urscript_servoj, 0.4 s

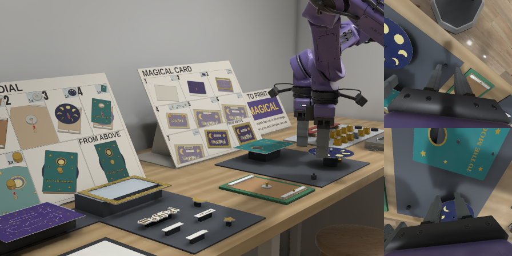R joints 112 32 62 109 -53 -82 -99, 449 -91 67, 0 1 -100, 21 -98 -1, 32. L joints 130 19 52 122 -47 -64 112, 363 46 76, 0 1 -100, -22 98 1, 32. Torso joints 690. Camera 62 1436 411, 42 -88 -20, -90 -43 0
servoj([1.9584, 0.5619, 1.0783, 1.9093, -0.9268, -1.4286, -1.7211]) # right
rq_move(167) # right
servoj([2.2701, 0.3313, 0.9107, 2.1348, -0.8241, -1.1227, 1.9568]) # left
rq_move(168) # left
set_torso([0.690])

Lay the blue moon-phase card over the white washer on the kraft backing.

servoj([1.9543, 0.5637, 1.0712, 1.9097, -0.9329, -1.4320, -1.7266]) # right
servoj([2.2264, -0.0475, 1.0888, 1.9301, -0.7147, -1.1107, 2.1469]) # left
